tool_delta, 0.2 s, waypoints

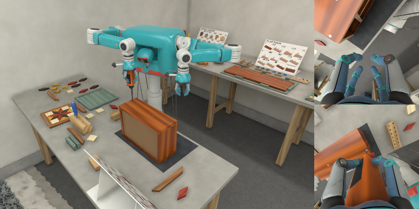R -170 583 1236, 0 100 0, 51 0 86, 35, tips 0 -23 122, 24 0 122, 0 25 123, -24 0 122. L 134 612 1121, 0 100 -1, -58 1 81, 30, tips 0 22 123, 22 0 123, 0 -22 123, -22 0 123. Base. Camera 967, -1 52 85, 100 2 0

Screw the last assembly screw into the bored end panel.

R501500510499501504485t500533477i456499462m500454461r545499461 L501500500500500500501i500500500m500500500r500500500 B500500500
